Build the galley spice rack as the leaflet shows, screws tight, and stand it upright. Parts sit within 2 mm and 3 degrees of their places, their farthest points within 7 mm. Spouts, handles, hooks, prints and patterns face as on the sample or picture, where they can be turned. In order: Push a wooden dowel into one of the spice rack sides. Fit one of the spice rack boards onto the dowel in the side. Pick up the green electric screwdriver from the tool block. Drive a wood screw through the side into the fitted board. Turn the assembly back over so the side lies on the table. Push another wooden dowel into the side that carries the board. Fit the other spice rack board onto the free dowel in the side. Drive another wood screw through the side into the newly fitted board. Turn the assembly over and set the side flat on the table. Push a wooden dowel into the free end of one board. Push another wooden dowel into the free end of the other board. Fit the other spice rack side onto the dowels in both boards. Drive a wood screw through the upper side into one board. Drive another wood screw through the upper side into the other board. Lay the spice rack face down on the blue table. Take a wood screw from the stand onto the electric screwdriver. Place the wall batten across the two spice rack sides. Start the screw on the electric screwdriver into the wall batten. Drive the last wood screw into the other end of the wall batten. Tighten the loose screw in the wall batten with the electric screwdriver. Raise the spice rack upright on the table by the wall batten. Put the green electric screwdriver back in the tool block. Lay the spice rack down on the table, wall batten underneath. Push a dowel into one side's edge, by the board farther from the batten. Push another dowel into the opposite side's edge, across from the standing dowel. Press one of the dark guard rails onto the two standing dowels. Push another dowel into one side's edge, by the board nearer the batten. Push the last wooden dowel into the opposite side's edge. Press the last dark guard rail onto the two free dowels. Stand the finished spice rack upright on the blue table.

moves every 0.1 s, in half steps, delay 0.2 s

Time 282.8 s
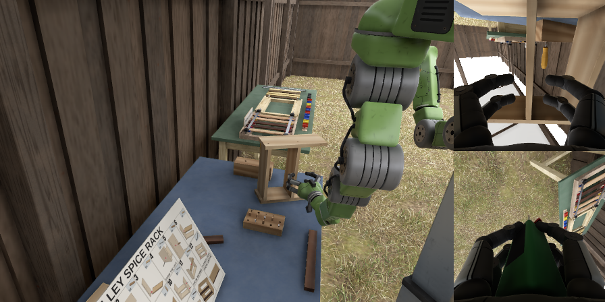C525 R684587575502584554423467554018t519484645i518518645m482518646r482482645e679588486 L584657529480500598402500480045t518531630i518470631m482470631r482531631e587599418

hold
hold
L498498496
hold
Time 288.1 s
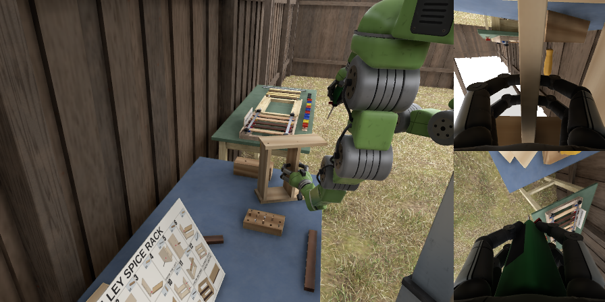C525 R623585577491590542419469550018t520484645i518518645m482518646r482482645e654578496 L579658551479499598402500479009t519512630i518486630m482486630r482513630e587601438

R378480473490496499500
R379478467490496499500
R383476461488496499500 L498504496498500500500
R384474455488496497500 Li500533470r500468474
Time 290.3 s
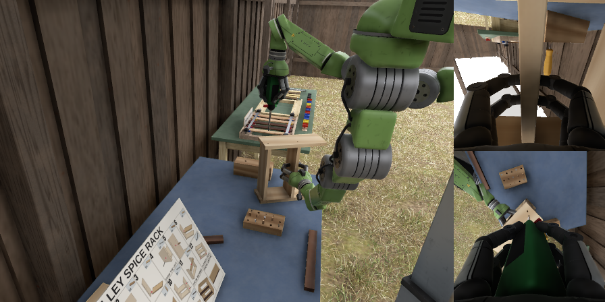C525 R549577537498600501414497551018t520484645i518518645m482518646r482482645e610538493 L579658551479500598402500479009t519512630i518487630m482487630r482513630e587600438

hold
hold
hold
hold
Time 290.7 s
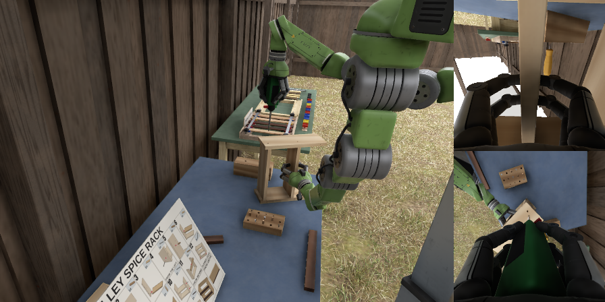C525 R549577537498600501414497551018t520484645i518518645m482518646r482482645e610539493 L579658551479500598402500479009t519512630i518487630m482487630r482513630e587600438

L502504496 B501502499
L504504496 B501505497
L506504496498498500500 B502508495
L508504493 B503510494
L512504493500498500500 B503512493
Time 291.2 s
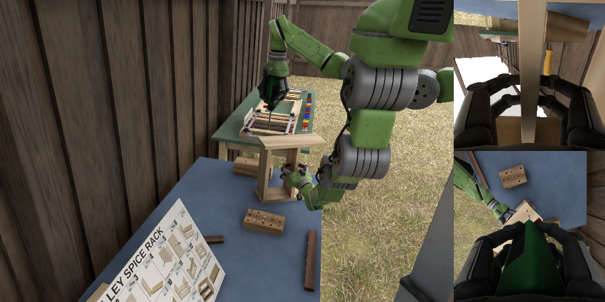C525 R549577537498600501414497551018t520484645i518518645m482518646r482482645e609539493 L579658551479500598402500479009t519512630i518487630m482487630r482513630e586600438

L512504493500496500500 B503514492
L513504493498496500500 B504515491
L513504493498496500500 B504514491
L512504493 B503513492
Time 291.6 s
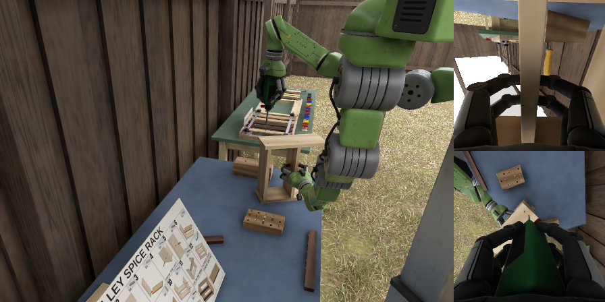C525 R546577538498600502415497553018t520484645i518518645m482518646r482482645e606539492 L578658551479499598402500479009t519512630i518487630m482487630r482513630e584600439

L510504493498498500500m500534472r500468475e503510492 B503512493
Re500496502 L510504493498498500500e501510492 B503510494
B502507496
L504504496
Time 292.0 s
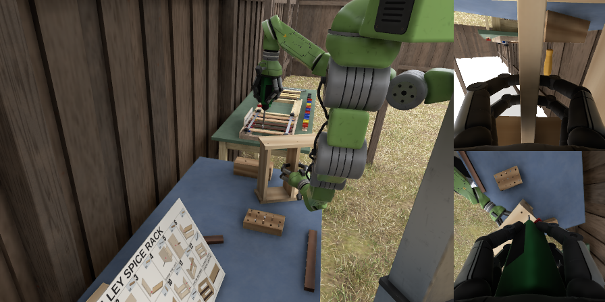C525 R543577539498600502417497555018t520484645i518518645m482518646r482482645e602539492 L578658551480500598402500480009t519512630i518487630m482486630r482513630e580600439

R506496498 B500501499
hold
hold
hold
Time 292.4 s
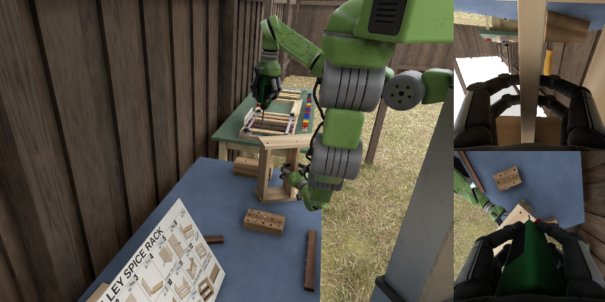C525 R543577540498600502417497556018t520484645i518518645m482518646r482482645e601539492 L578658551480500598402500480009t519512630i518487630m482487630r482513630e579601439

hold
R487506489502492504500 L502498498500500500500
R473520482503482508500
R466542473503472508500
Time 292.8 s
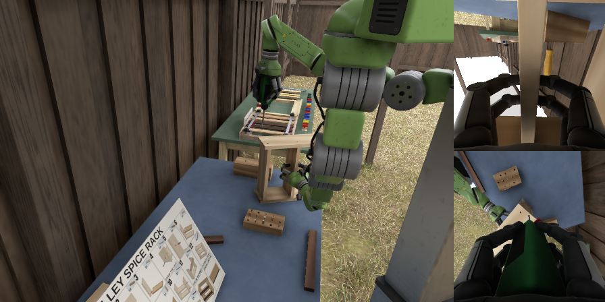C525 R543577540498600502417497555018t520484645i518518645m482518646r482482645e601539492 L578658551480499598402500480009t519512630i518487630m482487630r482513630e578601439

R467558462502464506500
R478580446502454500500
R491592435502448496500
R500600426500446494500 Li500533467r500468476
